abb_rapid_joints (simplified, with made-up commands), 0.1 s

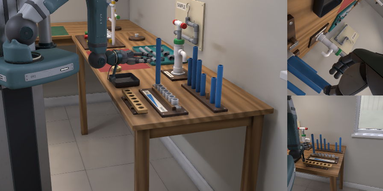R joints -77 46 135 -90 -87, 213 509 959, 77 64 -6, -64 77 2, 27, tips 15 26 125, 24 68 126, 6 68 125. Torso joints 652. Base. Camera 1358 -743 1408, -64 68 -34, 73 69 0
MoveAbsJ [-76.8,46.4,135.5,-89.7,-87.0], v10, fine, tool0;
g_MoveTo 27.2;
Set_thumb [15.0,25.6,124.7];
Set_index [23.6,68.0,125.5];
Set_middle [6.1,67.7,125.2];
Set_torso [651.6];
Set_base [0.0,0.0,0.0];

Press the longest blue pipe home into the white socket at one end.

MoveAbsJ [-77.0,42.1,137.5,-85.8,-83.6], v200, fine, tool0;
g_MoveTo 27.6;
Set_thumb [15.0,25.9,124.6];
Set_index [23.6,68.1,125.5];
Set_middle [6.1,68.1,125.2];
Set_base [0.1,0.0,0.0];
